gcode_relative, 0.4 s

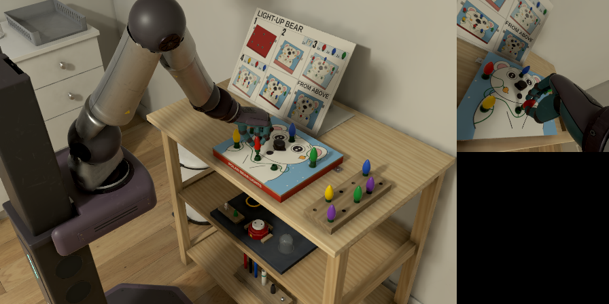R 478 -74 95, 16 -6 -99, 93 -31 17, 11, tips 15 29 124, 24 54 125, 7 55 125, -10 43 56, -22 42 51. Base. Camera -244 -885 876, 48 64 -60, 77 -63 -5

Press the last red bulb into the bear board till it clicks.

G91 G1 X0.4 Y-0.2 Z-10.8 A0.0 B0.0 C0.0 S0.0
